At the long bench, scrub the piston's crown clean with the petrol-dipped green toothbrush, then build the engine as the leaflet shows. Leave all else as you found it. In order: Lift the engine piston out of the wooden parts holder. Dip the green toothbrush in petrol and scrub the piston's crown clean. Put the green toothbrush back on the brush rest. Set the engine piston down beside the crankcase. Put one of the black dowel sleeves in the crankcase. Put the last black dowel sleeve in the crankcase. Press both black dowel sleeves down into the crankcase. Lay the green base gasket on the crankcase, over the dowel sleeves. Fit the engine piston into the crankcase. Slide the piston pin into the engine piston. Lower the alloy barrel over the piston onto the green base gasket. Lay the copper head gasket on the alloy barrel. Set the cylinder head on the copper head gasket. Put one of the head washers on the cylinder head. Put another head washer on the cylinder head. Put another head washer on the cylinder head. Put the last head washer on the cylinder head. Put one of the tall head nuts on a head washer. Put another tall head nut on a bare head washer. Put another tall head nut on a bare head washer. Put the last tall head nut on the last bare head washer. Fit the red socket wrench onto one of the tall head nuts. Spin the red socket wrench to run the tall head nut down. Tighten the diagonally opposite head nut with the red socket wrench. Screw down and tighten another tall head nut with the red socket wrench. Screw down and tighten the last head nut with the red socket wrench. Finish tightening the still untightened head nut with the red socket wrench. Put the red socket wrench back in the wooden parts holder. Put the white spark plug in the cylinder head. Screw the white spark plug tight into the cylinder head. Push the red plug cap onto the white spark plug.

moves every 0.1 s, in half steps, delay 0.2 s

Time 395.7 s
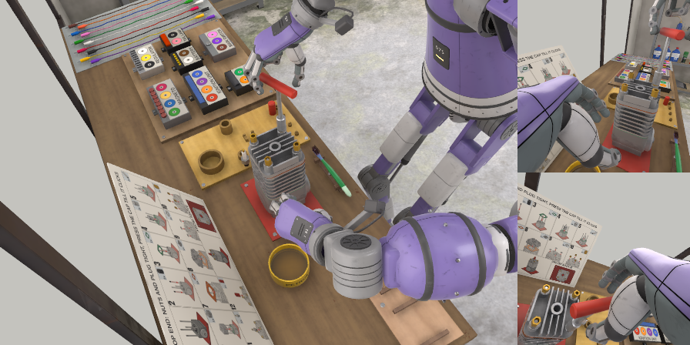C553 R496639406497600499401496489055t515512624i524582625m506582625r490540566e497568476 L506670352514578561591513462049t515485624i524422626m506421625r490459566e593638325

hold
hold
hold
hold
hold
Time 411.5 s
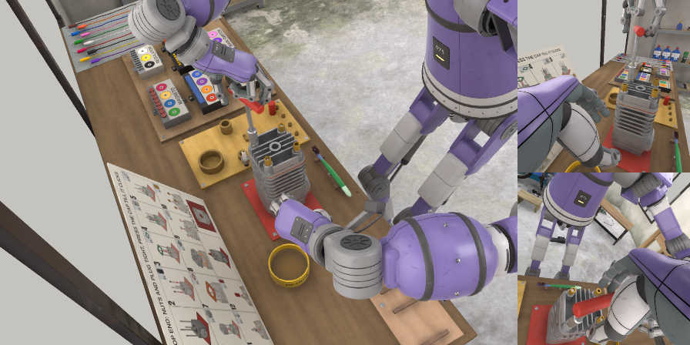C553 R479640398501600500600499490056t515511624i524583626m507582625r490541566e487602460 L506670352514578561591514462049t515485624i524422626m506421625r490459566e593638325

R507498505498560499500
R506498502498564499500
R504498502498566499500
R503500499500566500500t500501500e498490566
R503500499501564498500
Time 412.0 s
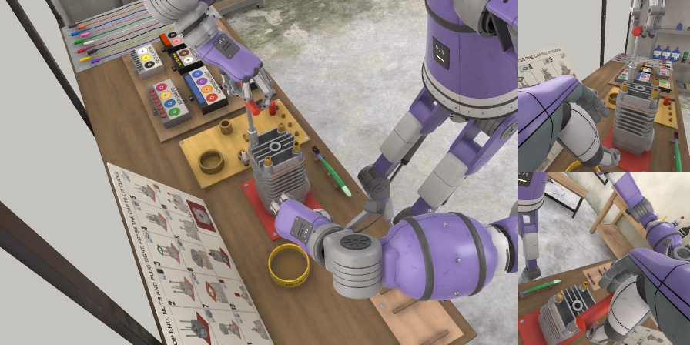C553 R481640399501600499580499441056t515511624i524583626m507582625r490541566e484602480 L506670352514578561591514462049t515485624i524422626m506421625r490459566e593638325

R503498499498564499500m499500500e506478554
R501500498498566499500t501501500
R501500498500566500500t502501500
R502500496500566500500e514458534
R502498496498566499500
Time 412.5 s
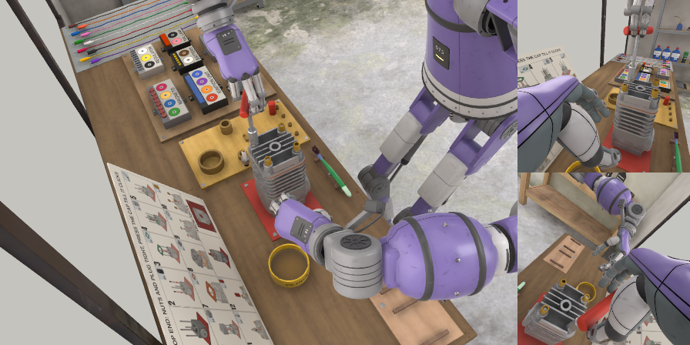C553 R481640399501600499532499405057t513511624i524583626m506583625r490541566e485596494 L506670352514578561591514462049t515485624i524422626m506421625r490459566e593638325

R502498496498566499500t503502501
R502498496500568500500t504502501
R502498496500566500500t506503500
R500500496498566499500t506502500i500499500m499498499e517452479
R500500496498570499500t505509500i499495500m499494499r500500499
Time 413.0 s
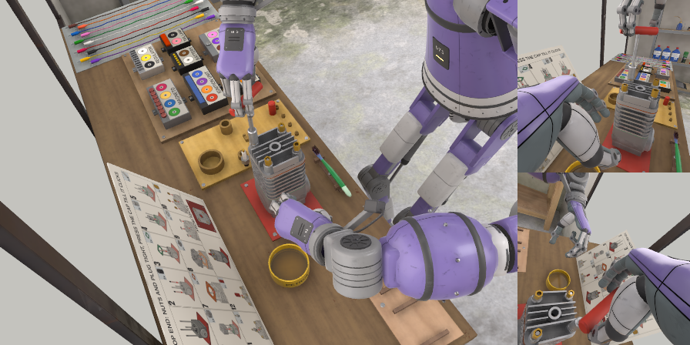C553 R482640398499600499473498404058t511510625i524583626m507584626r490541566e490583496 L506670352514578561591514462049t515485624i524422626m506421625r490459566e593638325

R500498496500570500500t505518498i499491499m499490498r500500497
R497498497500568500500t507519498i499492499
R495498496500566500500t508515499i500497499m498492498r500500497e517466444
R495498496500564500500t509509500i500502500m497493499r500500497
R495498496500560500500t510506501i500504501m497495500
